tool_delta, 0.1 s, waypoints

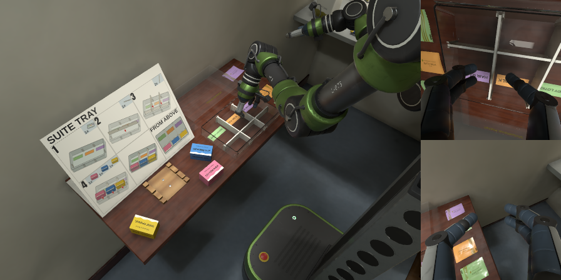R 344 674 1060, -36 64 67, 88 0 47, 44, tips 0 -31 145, 12 30 147, -12 30 147. L 157 836 805, 10 98 15, -64 18 -75, 46, tips 0 33 146, 12 -30 147, -12 -30 147. Base. Camera 895, 2 79 62, 100 -2 0

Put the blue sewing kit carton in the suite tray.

R500499499501500499499t500500500i500500500m500501500 L503513469513487471540t500520500i500479500m500479500 B500500500
